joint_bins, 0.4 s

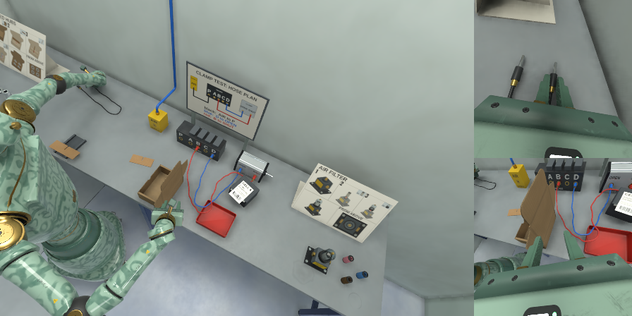R joints 76 61 -67 97 -85 64 -61, 541 -214 1099, 30 72 -62, 93 -37 2, 42. L joints 45 69 -74 34 70 -74 -51, 234 852 875, -40 67 -63, 86 51 -1, 13. Torso joints 369. Base. Camera 501 -604 2064, 33 46 -83, 92 -35 17

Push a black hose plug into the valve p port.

128 128 128 128 128 128 127 97 131 137 130 143 129 116 134 0 128 128 128 128
